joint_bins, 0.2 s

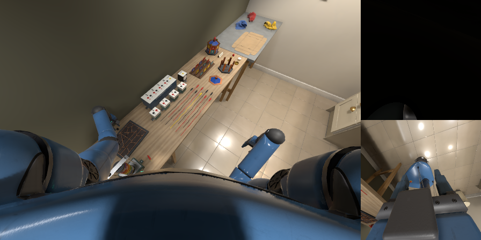R joints 40 -5 118 0 -113 0, 316 -415 169, 0 0 -100, -65 -76 0, 69. L joints 38 28 53 0 -81 24, 481 531 53, 0 -1 -100, 89 -46 0, 33. Torso joints 841. Base. Camera 95 4 909, 48 2 -87, 5 -100 0

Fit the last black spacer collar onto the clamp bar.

128 128 128 128 128 128 186 129 130 121 128 133 127 89 128 128 128 128
